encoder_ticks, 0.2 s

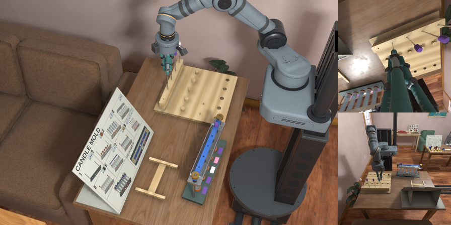R joints 48 -63 42 81 -18 66 -23, 587 -12 194, 1 0 -100, 32 -95 1, 14. Torso joints 800. Base. Camera 241 1234 1498, 16 -60 -78, -97 -25 -1
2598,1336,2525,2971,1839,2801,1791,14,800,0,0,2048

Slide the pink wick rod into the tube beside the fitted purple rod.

2575,1354,2472,2965,1815,2871,1772,8,800,0,0,2048
